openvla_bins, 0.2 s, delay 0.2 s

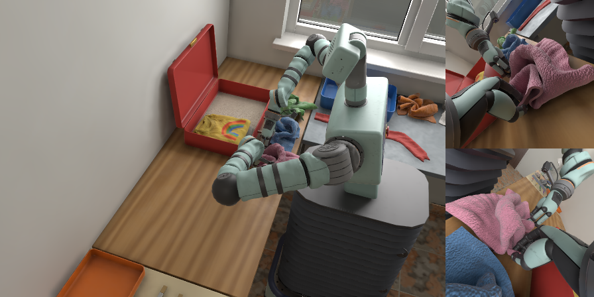R 178 -9 1760, -4 74 67, -49 57 -66, 2, tips 14 36 102, 17 50 104, 3 51 104. L 126 72 1667, -5 74 67, -25 64 -73, 1, tips 13 -35 102, 17 -49 104, 3 -49 104. Base. Camera 1171, 4 -74 -67

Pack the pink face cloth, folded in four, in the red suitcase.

128 128 128 128 128 128 0 129 135 124 128 123 126 129 125 127 128 129 127 128 128 128 0 129 124 126 128 131 127 128 131 127 128 128 128
